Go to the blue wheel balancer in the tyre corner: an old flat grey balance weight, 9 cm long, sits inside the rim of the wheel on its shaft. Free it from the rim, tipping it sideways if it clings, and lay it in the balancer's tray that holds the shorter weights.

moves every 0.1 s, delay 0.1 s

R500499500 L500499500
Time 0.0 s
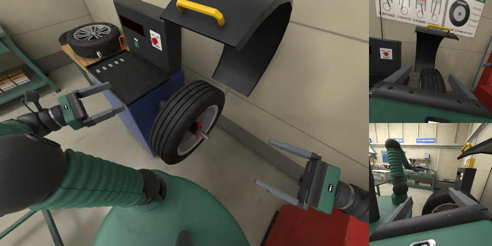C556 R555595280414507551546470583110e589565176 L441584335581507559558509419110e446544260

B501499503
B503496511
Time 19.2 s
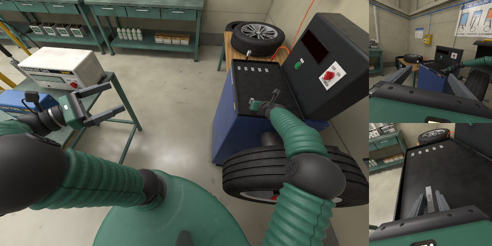C556 R604649386516561578598500480047e569577265 L441584334581507559558509419110e447544260

hold
hold
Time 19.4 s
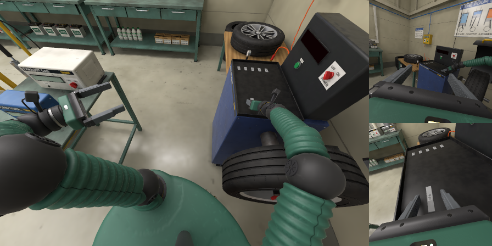C556 R603649386516561577598500480069e568577266 L441584335581507559558509419110e447544260

R500497499
R500488498
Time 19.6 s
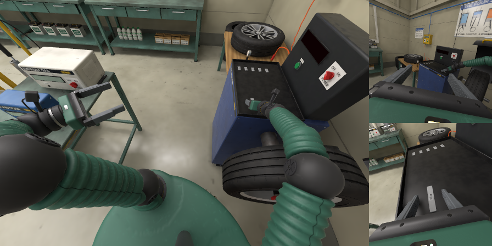C556 R603649386515562577598500481069e568577265 L441584334581507559558509419110e447544260

R499476495
R498467489
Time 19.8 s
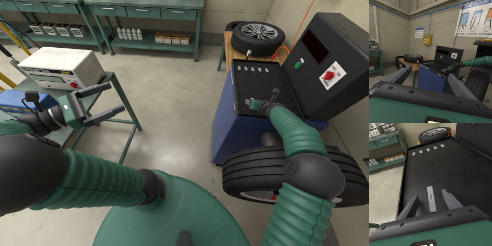C556 R602646386515562577598500481069e566574264 L441584334581507559558509419110e447544259

R497463482
R496462475
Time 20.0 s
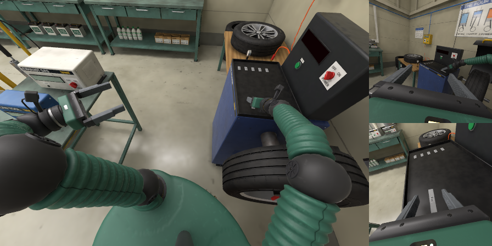C556 R602639383515561577598500481069e565569260 L441584334581507559558509419110e447544259

R495464471
R495469470
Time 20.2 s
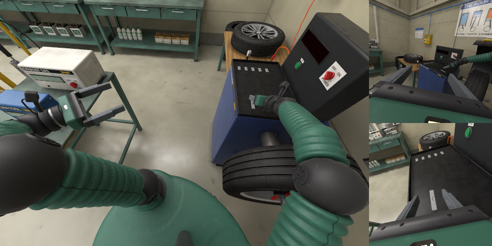C556 R601631378515561578598500480069e563562254 L441584334581507559558509419110e447544259

R495475472
R496481476
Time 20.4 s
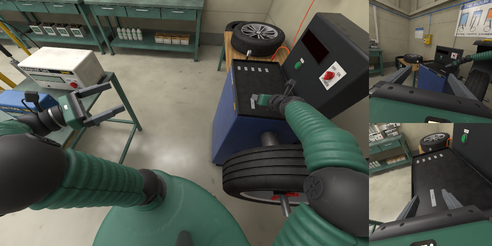C556 R600625372516561578598500480069e561558249 L441584334581507559558509419110e447544260

R498488484
R499495492
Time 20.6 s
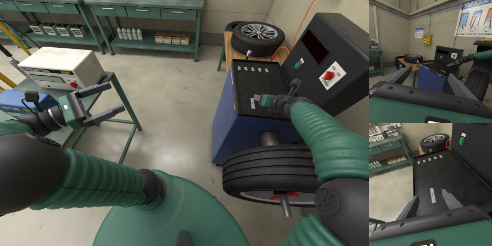C556 R599622367516561578598500480069e560555245 L441584334581507559558509419110e447544260

hold
hold
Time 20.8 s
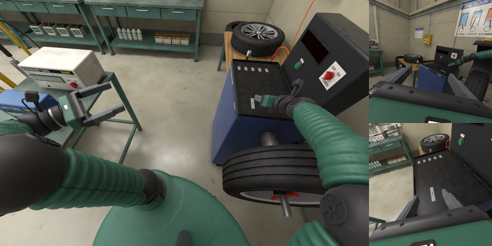C556 R599622366515562577598500480069e560555245 L441584334581507559558509419110e447544260

hold
hold
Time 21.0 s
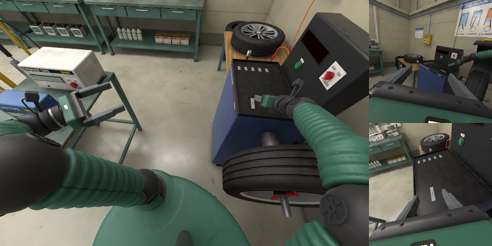C556 R599622366515562577598500481069e560555245 L441584334581507559558509419110e447544259

hold
hold
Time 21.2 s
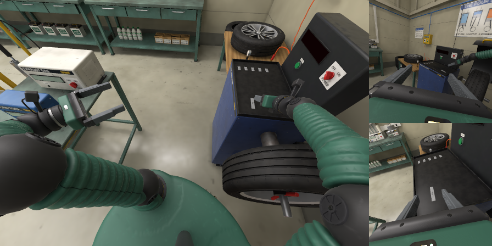C556 R599622366515562577598500481069e560555245 L441584334581507559558509419110e447544260

hold
hold
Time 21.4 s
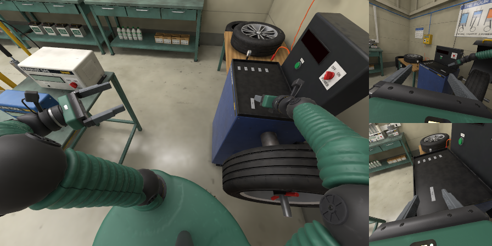C556 R599622366515562577598500481069e560555245 L441584334581507559558509419110e447544260

hold
hold
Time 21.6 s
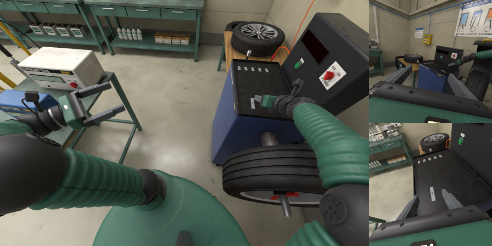C556 R599622366515562577598500481069e560555245 L441584334581507559558509419110e447544260

done
